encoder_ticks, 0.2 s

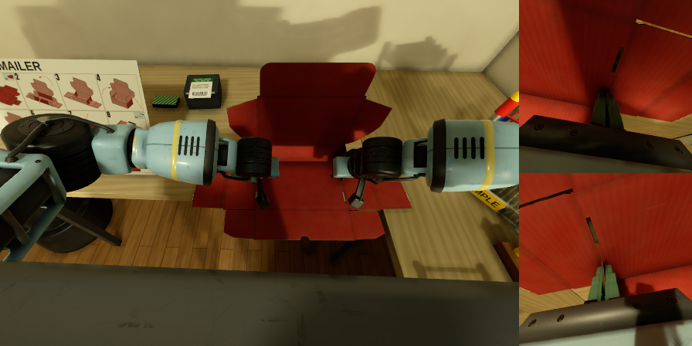R joints 113 43 -120 110 -131 56 -96, 529 -221 819, 44 0 -90, -2 100 0, 2. L joints 98 16 -101 97 -134 77 -88, 518 27 818, 44 2 -90, -4 100 0, 3. Torso joints 435. Base. Head 2 56. Camera 168 3 1334, 57 2 -82, 4 -100 0
3338,2542,682,3297,557,2680,956,2,3166,2234,904,3157,529,2928,1052,3,435,0,0,2048,2073,2681

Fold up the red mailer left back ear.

3353,2549,684,3312,580,2690,943,22,3159,2231,898,3148,527,2920,1048,4,434,0,0,2048,2073,2681
